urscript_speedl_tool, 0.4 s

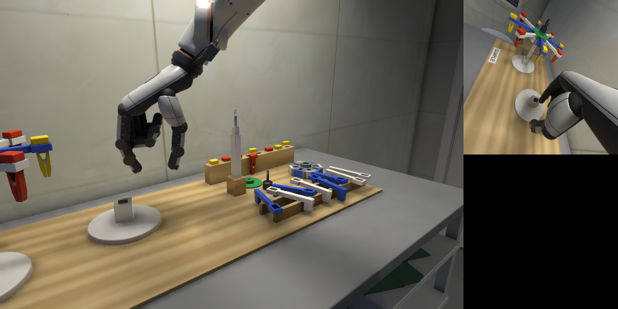R -160 180 559, 2 100 0, -99 2 -16, 31, tips 21 30 177, 21 102 178, 9 62 106, -14 57 94, -30 55 85. Base. Camera 329, 0 29 96, 100 2 0

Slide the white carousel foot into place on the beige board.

speedl(in_tool([-0.019, 0.154, 0.053, 0.00, 0.00, -0.36]), a=5)
rq_move(197)
set_thumb([0.000, 0.000, 0.000])
set_index([0.000, 0.000, 0.000])
set_middle([0.000, 0.000, 0.000])
set_ring([0.000, 0.000, 0.000])
set_little([0.000, 0.000, 0.000])
set_base([0.000, 0.000, 0.000])
